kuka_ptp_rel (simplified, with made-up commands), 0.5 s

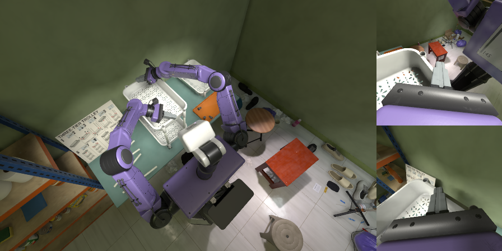R joints 131 21 29 73 41 -27 105, 730 -110 444, 64 64 -43, 71 -70 2, 0. L joints 138 -1 36 85 68 -95 91, 383 -105 432, -62 -64 -45, -72 70 -2, 0. Torso joints 826. Base. Camera -21 129 1259, 34 -28 -90, -67 -74 -2

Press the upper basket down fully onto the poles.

R: PTP_REL {A1 -0.01, A2 0.53, A3 0.31, A4 0.94, A5 -0.04, A6 0.82, A7 -1.05}
L: PTP_REL {A1 0.48, A2 0.25, A3 0.15, A4 0.45, A5 -0.04, A6 0.11, A7 0.06}
